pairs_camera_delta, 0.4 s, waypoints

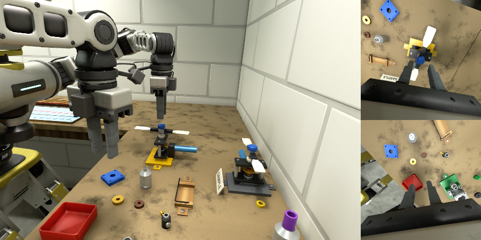R -147 56 397, -3 94 33, 89 18 -43, 29. L -60 -22 657, -3 94 33, 9 -33 94, 36. Base. Camera 1210, 3 -94 -33

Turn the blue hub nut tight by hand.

R: position x=+0 y=+0 z=+0 | L: position x=-1 y=+33 z=+10 rotation rx=+0.0 ry=+0.2 rz=+0.1
